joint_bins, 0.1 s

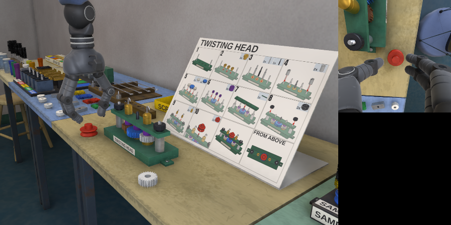R joints 129 0 -115 120 -51 22 21, 515 164 66, 1 -1 -100, -99 -14 -1, 49, tips 0 -37 176, 15 35 178, -15 36 178. Torso joints 466. Base. Camera 316 -657 334, 46 83 -31, 88 -48 0

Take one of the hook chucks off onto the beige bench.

132 133 129 127 126 134 123 84 128 128 128 128 128 128 128 128 128 129 128 128 128
